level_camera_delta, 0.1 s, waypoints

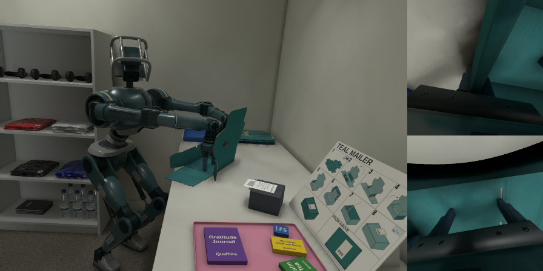R 61 487 1275, 2 100 -1, -42 0 -91, 95. L 96 477 1456, -26 95 15, -52 -1 -85, 17. Base. Camera 502, 2 25 97, 100 -7 0

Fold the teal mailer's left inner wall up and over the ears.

R498518500498499502501 L499519506504498506488 B500500500
